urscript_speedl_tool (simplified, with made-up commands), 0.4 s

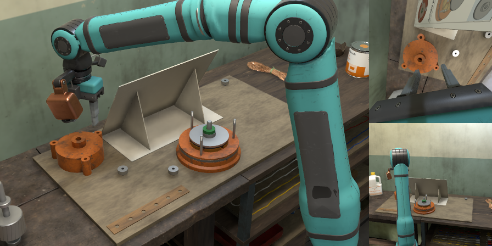R -264 679 1078, 1 100 -1, 94 -1 -33, 52. Camera 841, 0 54 84, 100 0 0

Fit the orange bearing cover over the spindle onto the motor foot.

speedl(in_tool([0.017, -0.047, 0.079, 0.01, 0.02, 0.00]), a=5)
rq_move(134)
